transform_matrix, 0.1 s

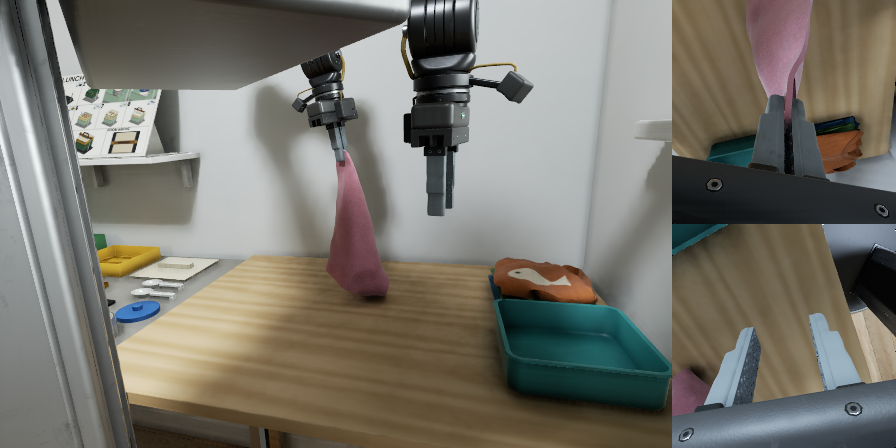R 325 -10 292, 0 0 -100, -85 -53 0, 39. L 420 389 333, 12 -12 -98, 96 27 9, 3. Base. Camera -34 -364 388, 48 84 -24, 86 -51 -5
right matrix: 0.529 -0.849 -0.001 0.325 -0.849 -0.529 -0.002 -0.010 0.002 0.002 -1.000 0.292; gripper: 0.039
left matrix: -0.252 0.960 0.124 0.420 0.956 0.267 -0.121 0.389 -0.149 0.089 -0.985 0.333; gripper: 0.003
base: 0.000 0.000 0.000

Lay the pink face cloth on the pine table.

right matrix: 0.529 -0.848 -0.001 0.325 -0.848 -0.529 -0.002 -0.009 0.002 0.002 -1.000 0.292
left matrix: -0.217 0.969 0.120 0.433 0.963 0.232 -0.134 0.375 -0.158 0.086 -0.984 0.332; gripper: 0.000
base: 0.000 0.000 0.033
